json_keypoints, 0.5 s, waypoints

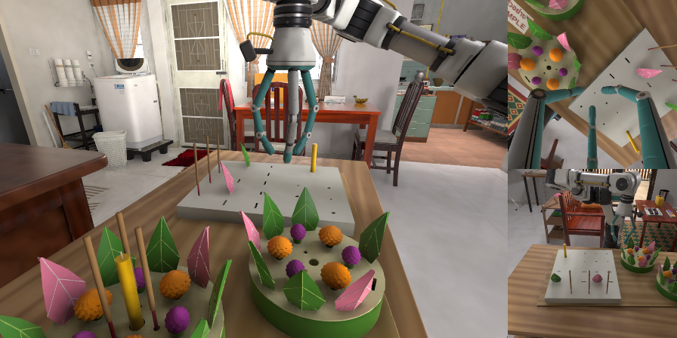R 542 -21 967, 2 -4 -100, 26 -96 5, 42, tips 0 -28 200, 24 14 199, -23 13 199. Camera 490 442 1105, 22 -91 -35, -97 -23 0
{"arm": {"points": [539.7, -15.7, 1087.2, 534.2, 8.8, 965.9, 550.5, -50.5, 968.8], "thumb": [0.0, -27.6, 199.5], "index": [23.5, 13.7, 199.3], "middle": [-23.3, 13.2, 199.3]}}

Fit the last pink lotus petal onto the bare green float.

{"arm": {"points": [665.7, -76.0, 1087.3, 666.3, -55.2, 965.1, 627.6, -103.2, 972.6], "index": [22.8, 14.0, 199.5], "middle": [-22.8, 13.0, 199.2]}}
